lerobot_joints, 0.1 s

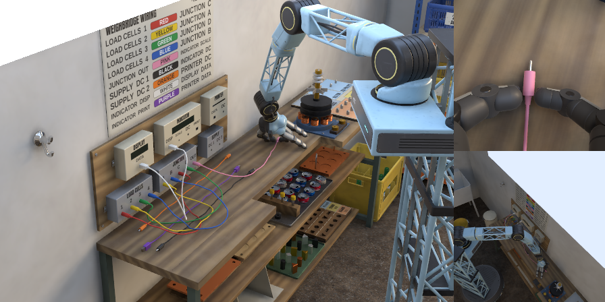R joints 60 85 -2 72 98 -24 30, 341 -777 808, -23 -49 -84, -96 26 11, 12, tips 0 -20 157, 30 115 166, 0 15 160, -30 119 162. Torso joints 800. Base. Camera 536 1766 2041, 1 -89 -45, -100 -1 1
{"j1.pos": 60.2, "j2.pos": 84.6, "j3.pos": -2.3, "j4.pos": 71.5, "j5.pos": 98.1, "j6.pos": -24.4, "j7.pos": 29.9, "grip.pos": 8, "thumb_x.pos": 0.0, "thumb_y.pos": -19.9, "thumb_z.pos": 157.0, "index_x.pos": 30.3, "index_y.pos": 114.6, "index_z.pos": 165.6, "middle_x.pos": 0.0, "middle_y.pos": 15.3, "middle_z.pos": 160.0, "ring_x.pos": -30.3, "ring_y.pos": 118.9, "ring_z.pos": 161.5, "t1.pos": 799.6, "forward.pos": 0.0, "left.pos": 0.0, "turn_left.pos": 0.0}

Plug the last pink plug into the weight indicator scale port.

{"j1.pos": 60.2, "j2.pos": 84.6, "j3.pos": -2.4, "j4.pos": 71.5, "j5.pos": 97.9, "j6.pos": -24.3, "j7.pos": 30.2, "grip.pos": 8, "thumb_x.pos": 0.0, "thumb_y.pos": -21.0, "thumb_z.pos": 158.0, "index_x.pos": 30.3, "index_y.pos": 115.4, "index_z.pos": 165.1, "middle_x.pos": 0.0, "middle_y.pos": 15.2, "middle_z.pos": 159.9, "ring_x.pos": -30.3, "ring_y.pos": 115.9, "ring_z.pos": 163.4, "t1.pos": 799.5, "forward.pos": 0.0, "left.pos": 0.0, "turn_left.pos": 0.0}
